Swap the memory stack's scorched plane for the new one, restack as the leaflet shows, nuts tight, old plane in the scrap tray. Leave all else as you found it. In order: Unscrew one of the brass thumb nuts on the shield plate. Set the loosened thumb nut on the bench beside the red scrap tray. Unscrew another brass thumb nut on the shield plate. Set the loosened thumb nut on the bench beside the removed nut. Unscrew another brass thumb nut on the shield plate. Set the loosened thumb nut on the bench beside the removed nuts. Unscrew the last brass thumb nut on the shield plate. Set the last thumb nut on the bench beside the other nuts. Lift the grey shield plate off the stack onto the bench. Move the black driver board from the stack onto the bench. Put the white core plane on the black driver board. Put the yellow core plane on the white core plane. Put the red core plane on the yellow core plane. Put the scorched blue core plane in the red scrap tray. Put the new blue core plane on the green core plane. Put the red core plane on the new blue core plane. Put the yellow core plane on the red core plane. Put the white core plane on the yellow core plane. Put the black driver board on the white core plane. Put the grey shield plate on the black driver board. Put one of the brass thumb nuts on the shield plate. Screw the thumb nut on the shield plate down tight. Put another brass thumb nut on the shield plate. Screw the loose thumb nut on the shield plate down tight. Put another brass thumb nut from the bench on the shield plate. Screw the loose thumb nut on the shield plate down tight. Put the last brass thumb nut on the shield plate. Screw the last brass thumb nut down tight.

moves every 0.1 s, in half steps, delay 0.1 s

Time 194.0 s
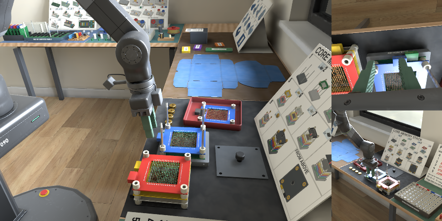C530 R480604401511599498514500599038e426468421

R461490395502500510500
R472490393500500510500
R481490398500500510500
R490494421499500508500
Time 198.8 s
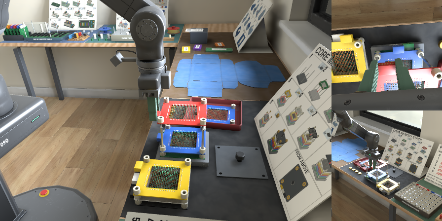C530 R486592405500600500513500599027e425466425

hold
hold
R500512500
R502528500
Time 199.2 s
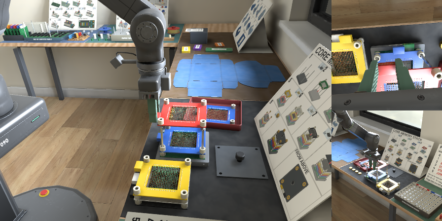C530 R486593405500600500513500599027e426467425

R502540500
R500546500
R500552500
R500550500
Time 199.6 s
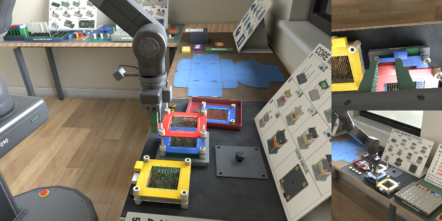C530 R486604405500600500513500599027e432473424

R498538500
R496524501500500498511
R496512501
hold
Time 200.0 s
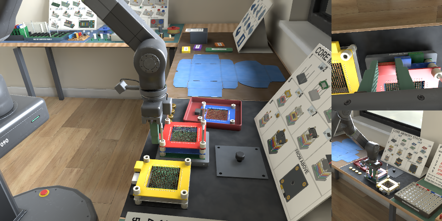C530 R486610405500600500513500599035e435476424

hold
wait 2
R498480498
R495464493
R482466471
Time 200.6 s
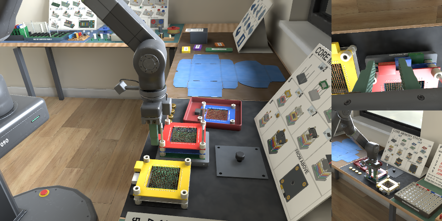C530 R486609405500600500513500599038e434475424

R468482445
R457494420500502500500
R451502411
R460504428
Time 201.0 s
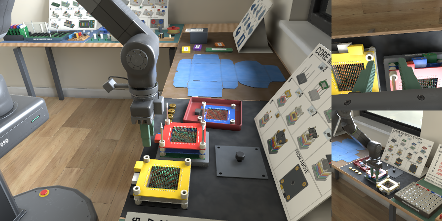C530 R478604391501600500514500599038e429471415

R473502452
R485500476
R495500493500500500500
hold
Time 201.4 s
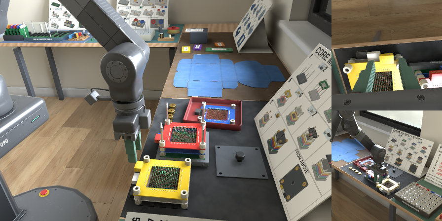C530 R473605382501600500514500599038e428471410

hold
R500518502
R500538502
R500546502
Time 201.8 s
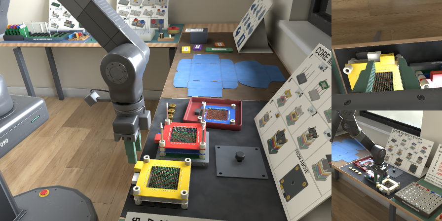C530 R474607382501600500514500599038e429472410

R498540500
R498524500
hold
hold
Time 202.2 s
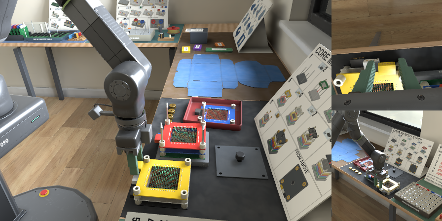C530 R474615382500600500514500599038e434477409

R498498500500500500462
R498498500
hold
hold
hold
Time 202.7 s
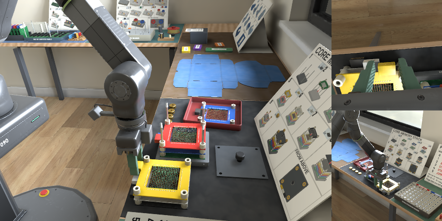C530 R474615382500600500514500599027e434477409

hold
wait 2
R498478500
R498452500
R498418502
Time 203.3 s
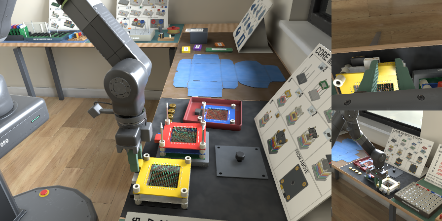C530 R474610382500600500514500599027e431474410

R501394506
R509388525
R518402552
R529438582
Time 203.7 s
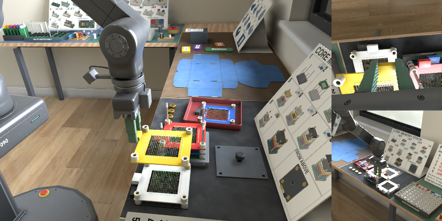C530 R476588388500600500514500599027e418462416

R537472603
R541494613
R538504607502498500500
R530504584
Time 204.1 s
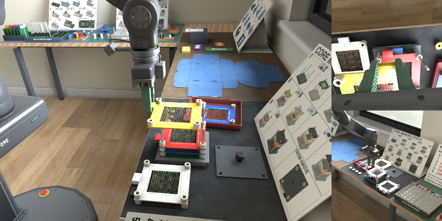C530 R484585408500600500514500599027e419462425

R518502556
R509500527
hold
hold
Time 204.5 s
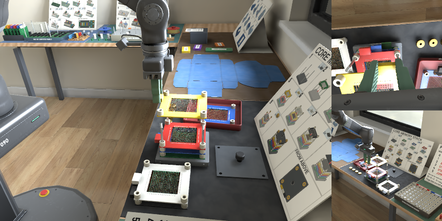C530 R488586419500600501513500599027e421464431

hold
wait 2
R498510498
R498522500500498498500
R498524500
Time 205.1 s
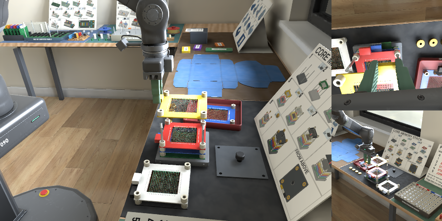C530 R488587419500600501513499599027e423465431

R498520500
R498516500
R498512500
hold
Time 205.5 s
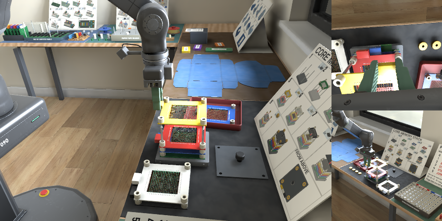C530 R488592419500600500512499599027e424466432

R498500500500498500500
hold
hold
R500508500
R502520500
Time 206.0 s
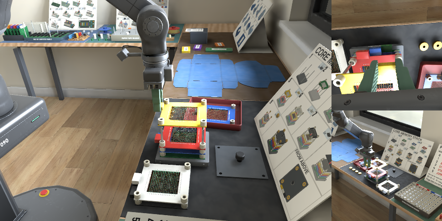C530 R488592419501600500512500599027e425467432

R502530500
R500538500
R500542500
R500540500
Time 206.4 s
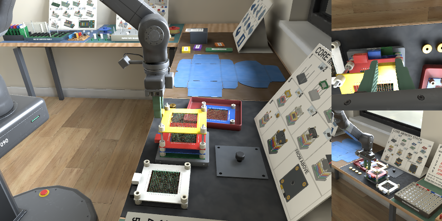C530 R488599419500600500512500599027e429470432

R498528500
R496518501500498500511
R496508501
hold
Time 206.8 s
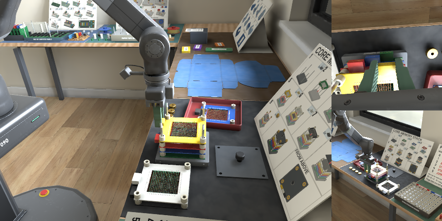C530 R488606419500600500512500599027e433474432

hold
hold
hold
hold
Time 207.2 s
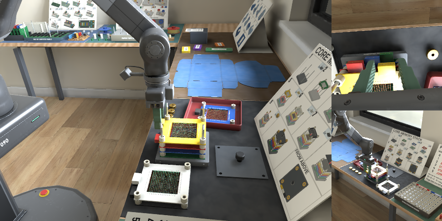C530 R488606419500600500512500599038e433474432

hold
R498482498
R495466495
R484470479
R470484457500502500500
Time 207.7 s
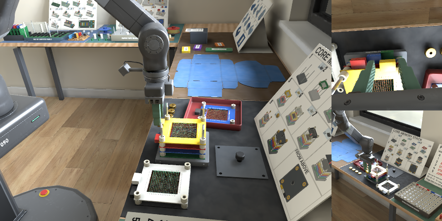C530 R487602418500600500512500599038e431472432

R456502429
R451514409
R455522400500502500500
R465522397
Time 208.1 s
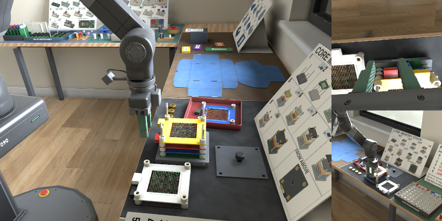C530 R477604399500600500513500599038e428470420

R473522397
R482520402
R490514425498502500500
R495508450
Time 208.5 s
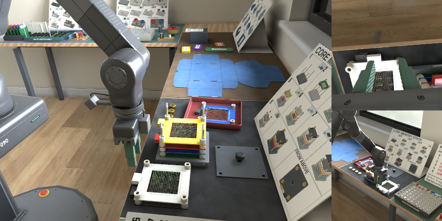C530 R473609378500600500514500599038e430473408

R498504476
hold
hold
hold
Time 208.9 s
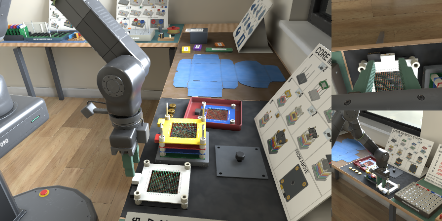C530 R473609375500600500514500599038e430474406

R498518502
R498538502
R500546502
R500540502
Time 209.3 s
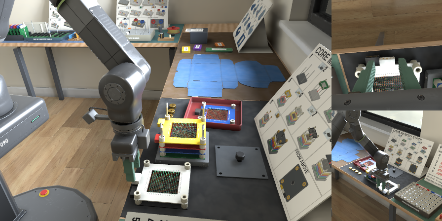C530 R473616376500600500514500599038e434478405

R498522502
R498506500
hold
R500498500500500500462
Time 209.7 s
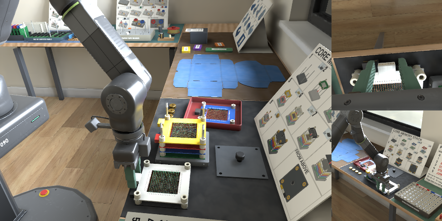C530 R473619376500600500514500599038e436480404

hold
hold
hold
hold
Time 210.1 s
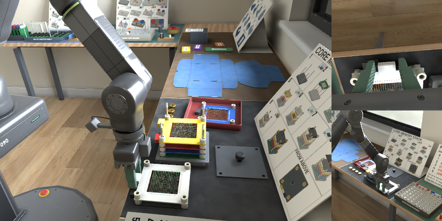C530 R473619376500600500514500599027e436480404

hold
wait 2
R498480500
R498458500
R498428500
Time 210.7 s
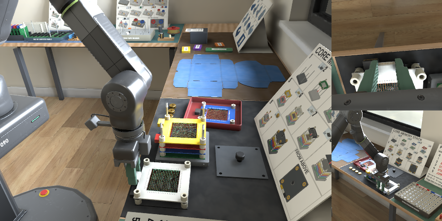C530 R473615376500600500514500599027e433478405

R498404502
R499392506
R505392515
R516406542
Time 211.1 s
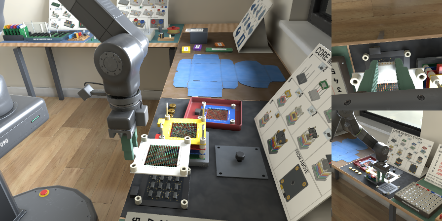C530 R473593377500600500514500599027e421465410

R525426569
R532460588
R536488597
R537506601
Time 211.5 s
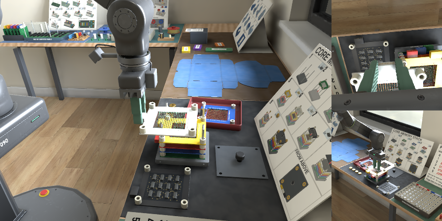C530 R479583392499600499514501599027e417461417

R536512597
R528510574
R516506546
R506502521
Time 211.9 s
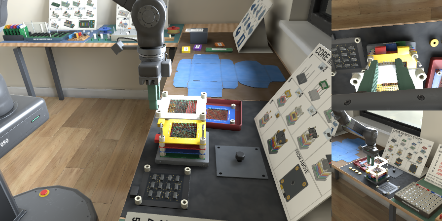C530 R487585410499600499514501599027e421463427

hold
hold
hold
hold
R498510498
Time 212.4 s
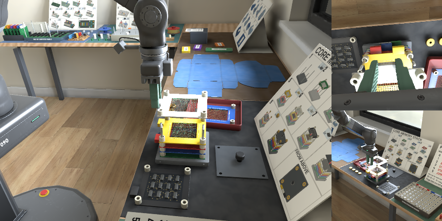C530 R487586412500600500514500599027e421464428

R498522498
R498524498
R498520500
R498516500
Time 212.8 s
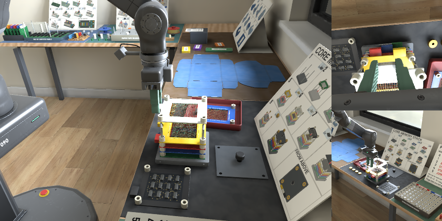C530 R487591412499600500514500599027e424466428

R498512500
hold
hold
hold
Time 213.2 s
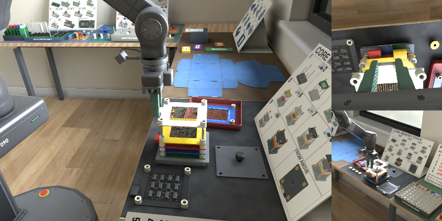C530 R487592412499600500514500599027e425467428

R500510500
R502522500
R502532500
R502538500500500498500
R500532500
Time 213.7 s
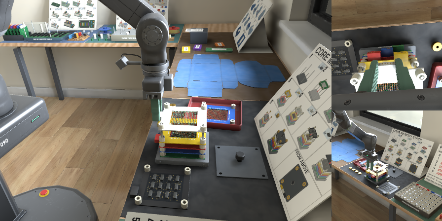C530 R487597412499600500514500599027e428469428

R498520500500500500511
R498508500
R498502500
hold
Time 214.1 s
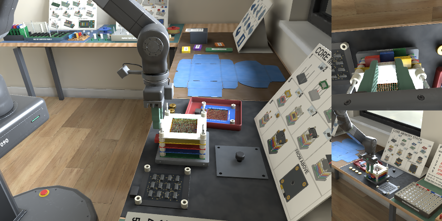C530 R487602412499600500514500599027e431472428

hold
hold
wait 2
R498480498
R495462495
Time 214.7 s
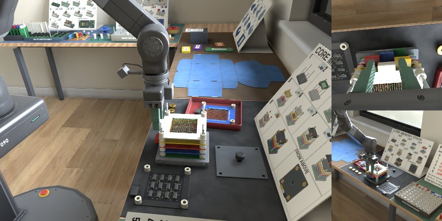C530 R487601412499600500514500599038e430471428

R482464479
R468482457
R457510431
R452532413
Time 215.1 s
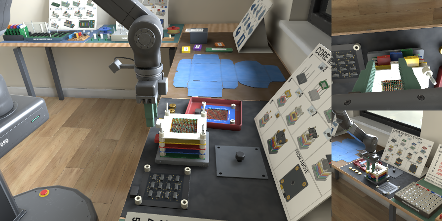C530 R481597403500600500514500599038e426467423

R454546403
R463546397500500498500
R473546395
R482544400
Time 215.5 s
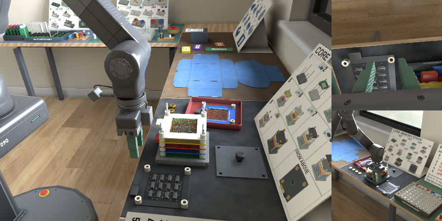C530 R473608381500600500514500599038e429472409

R490534423
R495520450
R498508476
hold
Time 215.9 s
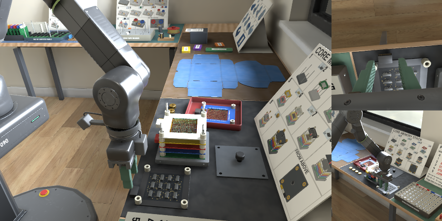C530 R471613368500600500514500599038e431477401

hold
hold
hold
R500518502
R500538502
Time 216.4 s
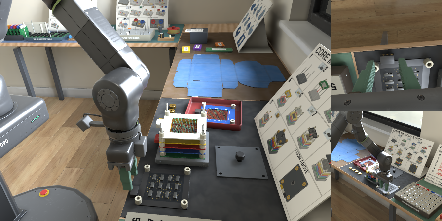C530 R472614368500600500514500599038e432478400

R498546500
R498540500
R498524500
hold
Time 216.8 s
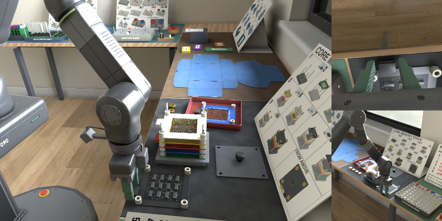C530 R472623368500600500514500599038e437484399

hold
R498498502500502500462
hold
R498498500500500500500
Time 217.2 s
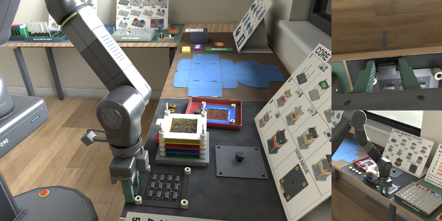C530 R472623369500600500515500599027e437484399

hold
hold
hold
R500480500
R500454500
